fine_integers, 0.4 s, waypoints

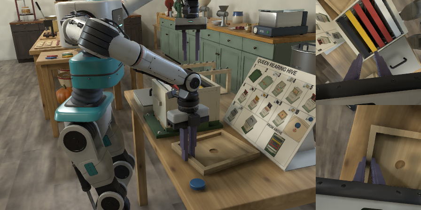R 424 -380 19, 0 0 -100, 86 51 0, 15. L 443 25 263, 0 -8 -100, -99 12 -1, 38. Base. Camera 413 -1253 529, -9 93 -35, 100 8 -4
42374,-38043,1896,-15489,-27305,42,1539,44257,2507,26262,20534,-23060,841,3814,0,0,0

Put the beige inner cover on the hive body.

42357,-38042,1930,-15494,-27304,50,15,38612,10429,22599,14653,-26262,1071,3814,-18,-1,0
